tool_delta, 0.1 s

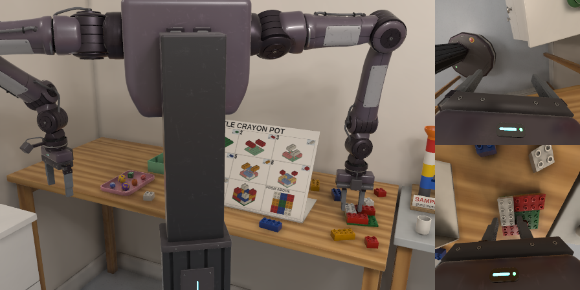R 436 622 1264, 0 100 0, 99 0 -17, 40. L -473 528 1203, 0 100 0, -70 0 71, 110. Base. Camera 663, 0 31 95, 100 -1 0

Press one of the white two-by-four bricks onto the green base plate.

R512500492500500500485 L501500500500500500500 B500500500
